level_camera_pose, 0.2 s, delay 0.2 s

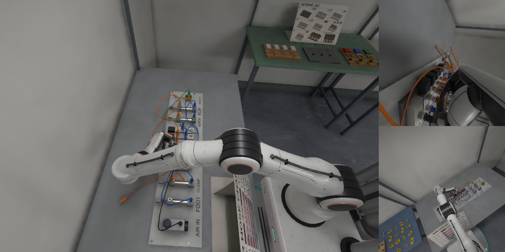R -11 812 452, 84 52 17, -21 3 98, 0, tips 27 50 154, 26 78 157, 9 64 89, -15 61 79, -31 59 72. Base. Camera 903, 5 80 59, 100 -6 0
R497703363584552517479503598000t500500500i500500500m500500500r500500500l500500500 B500500500

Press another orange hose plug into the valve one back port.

R497706363584552516479505598001t500507497i501493496l501500501
